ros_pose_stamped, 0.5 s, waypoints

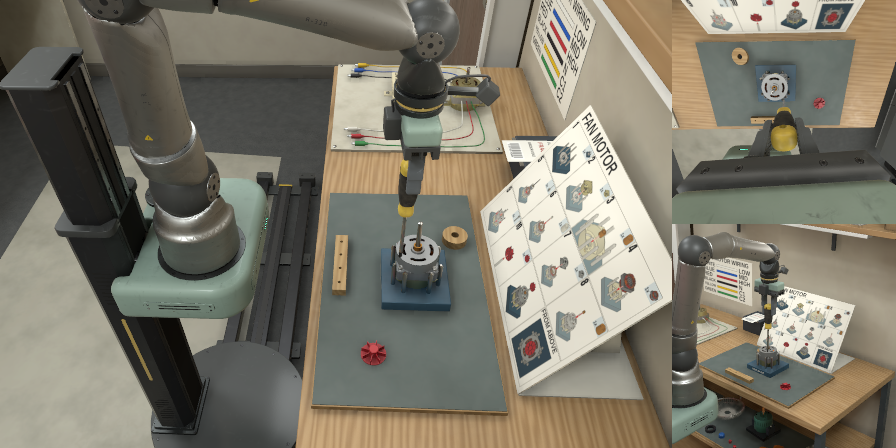R 414 -75 281, 0 0 -100, 8 -100 0, 31. Base. Camera 342 -717 802, -5 72 -69, 100 5 -2
pose: {position: {x: 0.4143, y: -0.0755, z: 0.2812}, orientation: {x: -0.999, y: -0.038, z: 0.000, w: 0.000}}
gripper: {position: 0.0311}
base: {forward: 0.0000, left: 0.0000, turn_left: 0.000}

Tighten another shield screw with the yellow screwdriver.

pose: {position: {x: 0.4145, y: -0.0786, z: 0.2807}, orientation: {x: -0.996, y: -0.085, z: 0.000, w: 0.000}}
gripper: {position: 0.0217}
base: {forward: 0.0000, left: 0.0001, turn_left: 0.000}
